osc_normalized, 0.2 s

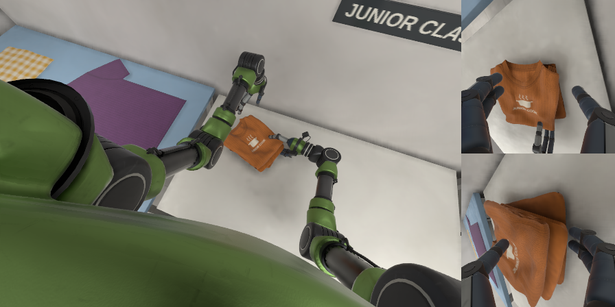R 560 -30 60, 22 64 -73, -9 -73 -67, 94, tips 0 -56 146, 12 56 146, -12 56 146. L 647 160 162, -22 12 -97, 83 -49 -25, 109, tips 0 64 146, 12 -63 146, -12 -62 147. Base. Camera 90 22 883, 38 15 -91, 38 -93 0

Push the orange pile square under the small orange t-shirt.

[-0.077, 0.018, -0.004, 0.005, 0.025, 0.017, -0.38, 0.000, 0.037, 0.006, 0.000, -0.021, 0.004, 0.000, -0.021, 0.006, 0.000, 0.000, 0.000, 0.000, 0.000, 0.000, -0.73, 0.000, 0.000, 0.000, 0.000, 0.000, 0.000, 0.000, 0.000, 0.000, 0.000, 0.000, 0.000]
